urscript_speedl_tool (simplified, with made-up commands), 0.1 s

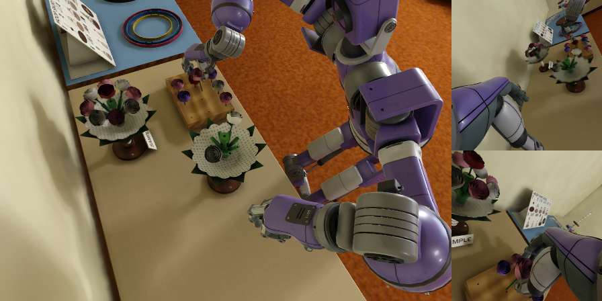R -93 751 812, -5 99 14, -81 -12 57, 39, tips 15 19 124, 24 71 125, 6 74 125, -11 43 56. L 105 562 208, 0 100 0, 86 0 -52, 80, tips 15 1 125, 24 -94 125, 6 -94 125, -10 -40 66. Base. Camera 984, 0 83 56, 100 0 0

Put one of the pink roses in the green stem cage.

right: speedl(in_tool([0.122, -0.063, -0.099, 0.26, 0.00, -0.63]), a=5)
right: rq_move(192)
right: set_thumb([0.000, 0.000, 0.000])
right: set_index([0.000, 0.000, 0.000])
right: set_middle([0.000, 0.000, 0.000])
right: set_ring([0.000, 0.000, 0.000])
left: speedl(in_tool([0.000, 0.000, 0.000, 0.00, 0.00, 0.00]), a=5)
left: rq_move(42)
left: set_thumb([0.000, 0.000, 0.000])
left: set_index([0.000, 0.000, 0.000])
left: set_middle([0.000, 0.000, 0.000])
left: set_ring([0.000, 0.000, 0.000])
set_base([0.000, 0.000, 0.00])
